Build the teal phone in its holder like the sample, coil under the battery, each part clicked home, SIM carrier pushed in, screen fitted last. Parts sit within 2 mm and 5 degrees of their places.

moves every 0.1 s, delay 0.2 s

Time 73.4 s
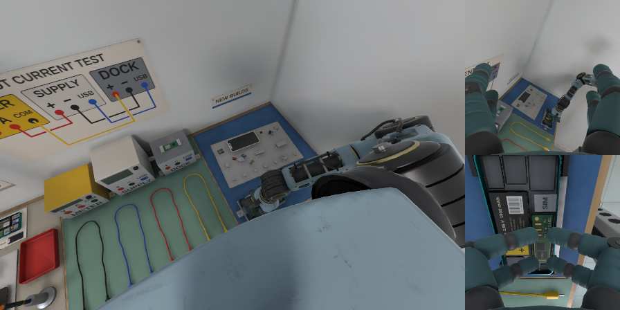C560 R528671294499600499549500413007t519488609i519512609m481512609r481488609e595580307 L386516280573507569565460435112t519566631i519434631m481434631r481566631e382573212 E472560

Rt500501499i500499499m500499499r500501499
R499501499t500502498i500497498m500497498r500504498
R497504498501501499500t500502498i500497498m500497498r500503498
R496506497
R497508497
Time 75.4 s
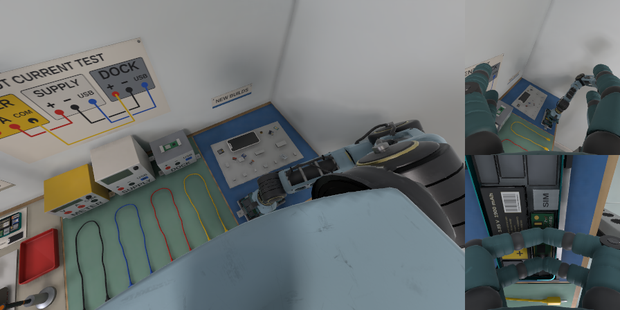C560 R527674294500600500548500412000t519495608i519506608m481506608r481495608e593583306 L386516280573507569565460435112t519566631i519434631m481434631r481566631e382573212 E472560

hold
hold
hold
Rt500503498i500495496m500495496r500505496
Rt500501500i500499499m500499499r500501499
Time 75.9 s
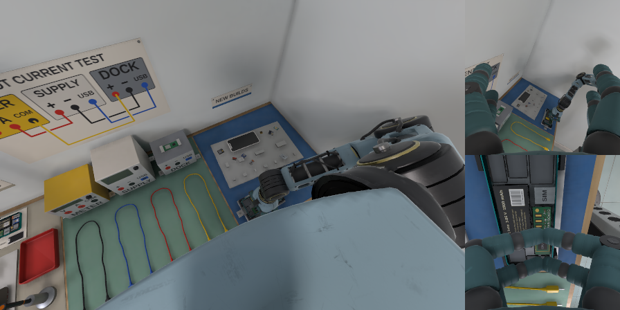C560 R527668294500600500548500412000t519495608i519506608m481506608r481495608e595580307 L386516280573507569565460435112t519566631i519434631m481434631r481566631e382573212 E472560

R501499500t500499500i500500499m500500499r500500499
R505493507501499498500t500495500i500504500m500504500r500496500
R510488516501497495500t500487501i500512501m500512501r500488501
R517485531502495491500t500484501i500517501m500517501r500483501
R524486543502493487500t500485500m500515500r500485500
R531489557502491483500t500492500
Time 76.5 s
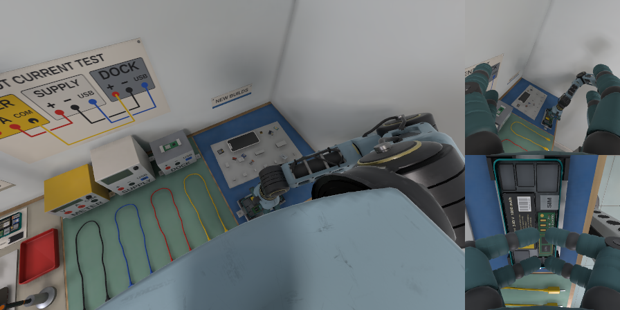C560 R528666296502600501549500413004t519490609i519510609m481510609r481491609e595579308 L386516280573507569565460435112t519566631i519434631m481434631r481566631e382573212 E472560

R536492566502489480500
R539496571502488478500m500501500
R541499573502488478500i500499499r500501500
R541504574501489477500r500501500
R540508572500489478500
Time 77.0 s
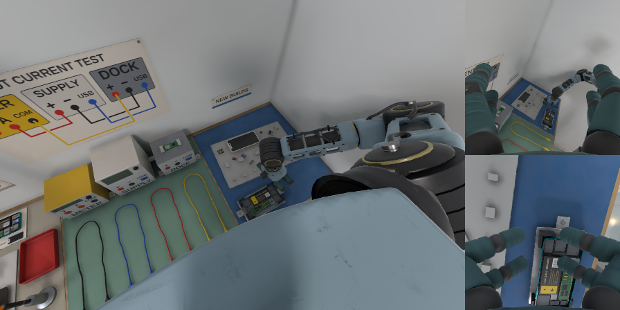C560 R542662322528596506560487421032t519476610i519524610m481524609r481476609e595574311 L386516280572507569565460435112t519566631i519434631m481434631r481566631e382573212 E472560

R536512564500490479500
R530515553500492483500
R522516538500494487500
R515516525501496492500
R508512513501497495500
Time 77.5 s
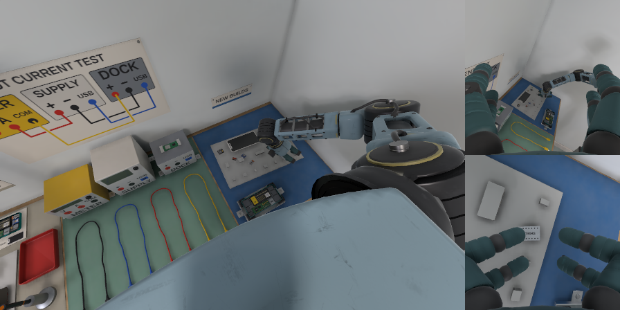C560 R558666350553584510564468430031t519476610i519523609m481524609r481477609e587577316 L386516279572507569565460435112t519566631i519434631m481434631r481566631e382573212 E472560

hold
hold
hold
R501500500
hold
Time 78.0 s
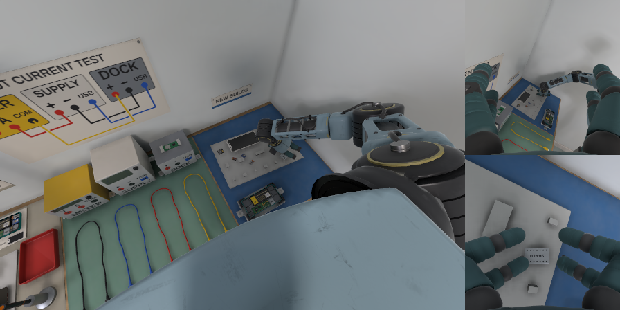C560 R561669355558581512564464432031t519476610i519523609m481524609r481477609e583580317 L386516279572507569565460435112t519566631i519434631m481434631r481566631e382573212 E472560

R500503500
R500507501
R500511500
R501512500
R501511498
R501509498
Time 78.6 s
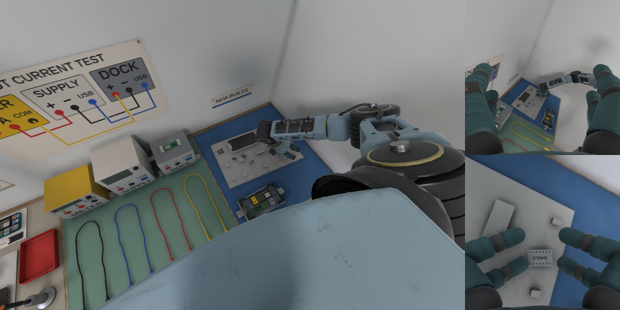C560 R561672355558580512564465432031t519476610i519523609m481524609r481477609e582581317 L386516279573507569565460435112t519566631i519434631m481434631r481566631e382573212 E472560

R501506498
hold
R501502499
Rt500501500r500499501
hold
hold
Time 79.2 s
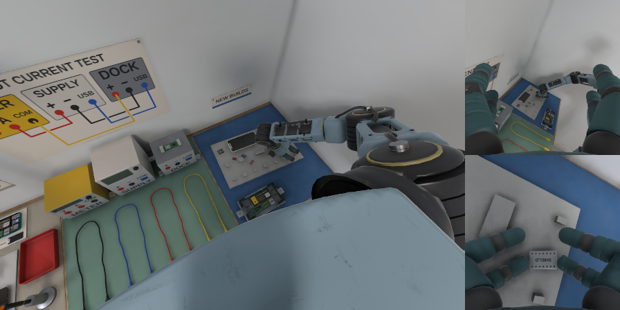C560 R561675355558581513564465432031t519476610i519523609m481524609r481477608e580583317 L386516279573507569565460435112t519566631i519434631m481434631r481566631e382573212 E472560

Rt500505499i500495500m500495500r500504501
hold
Rt500505500m500495500
Rt500505500i500495500m500495500r500504501
Rt500505500i500495500m500495500r500504501
Rt500505500m500500499r500499501
Rt500505500i500495500m500500499r500499500
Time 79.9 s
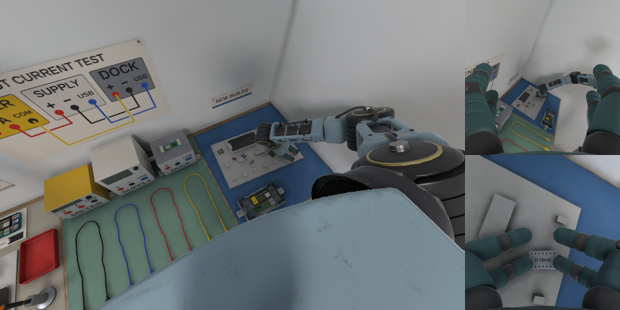C560 R561675355558581513564465432019t519482609i519518609m481520609r481481609e580583317 L386516279573507569565460435112t519566631i519434631m481434631r481566631e382573212 E472560

Rt500505500i500495500
Rt500505500
R501500499t500505500i500495500
Rt500505500i500495501
Rt500504500
